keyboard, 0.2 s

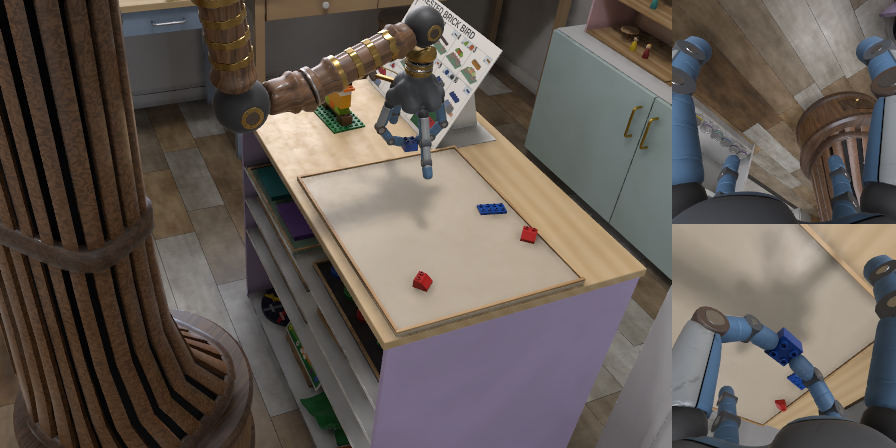R 213 874 1398, 1 100 -1, 97 -1 25, 25, tips 0 -22 162, 116 0 176, 0 23 162, -124 0 174. L -675 1146 1788, 0 100 0, 86 0 51, 195, tips 0 110 179, 110 0 179, 0 -110 179, -110 0 179. Base. Camera 1787, 3 62 78, 100 -5 0

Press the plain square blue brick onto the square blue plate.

R> a23 r11 w48 q2 x15
